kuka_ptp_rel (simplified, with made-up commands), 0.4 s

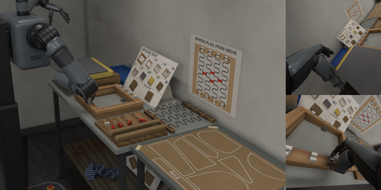R joints 26 33 -86 117 -7 -103 115, 366 -38 46, 3 -2 -100, 90 -44 4, 5, tips 13 31 123, 25 61 124, 6 45 63, -13 42 57. L joints -5 55 48 117 89 -95 -22, 429 489 393, 16 -7 -98, -86 49 -18, 96, tips 17 13 122, 29 -106 123, 6 -107 125, -18 -107 121. Torso joints 759. Base. Camera -581 -1996 960, 52 77 -38, 83 -56 1

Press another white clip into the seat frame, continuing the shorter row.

R: PTP_REL {A1 0.07, A2 0.11, A3 0.65, A4 1.86, A5 0.11, A6 -1.68, A7 -0.79}
R: GRIP(0.0)
R: SET_thumb({thumb_x -4.7, thumb_y -20.6, thumb_z 8.7})
R: SET_index({index_x 1.9, index_y 19.4, index_z 11.5})
L: PTP_REL {A1 -0.17, A2 -0.15, A3 0.39, A4 0.25, A5 0.13, A6 -0.17, A7 0.01}
